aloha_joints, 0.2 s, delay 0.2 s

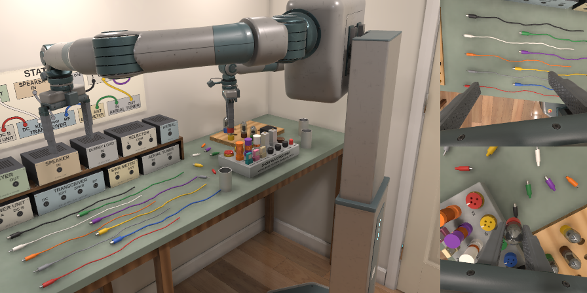R joints 51 46 -68 110 63 -92 19, 533 -259 983, 0 -1 -100, 64 -77 0, 31. L joints 91 58 -97 79 -88 84 -159, 653 501 1142, 0 0 -100, 0 -100 0, 128. Torso joints 923. Base. Camera -340 1255 1577, 49 -79 -37, -86 -51 -3
[1.592, 1.018, -1.700, 1.376, -1.540, 1.462, -2.784, 1.00, 0.894, 0.810, -1.184, 1.920, 1.101, -1.603, 0.324, 0.24, 0.923, 0.000, 0.000, 0.000]

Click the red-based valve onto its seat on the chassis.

[1.592, 1.018, -1.700, 1.377, -1.540, 1.462, -2.783, 1.00, 0.789, 0.640, -1.153, 2.005, 0.973, -1.716, 1.034, 0.01, 0.923, 0.000, 0.000, 0.000]
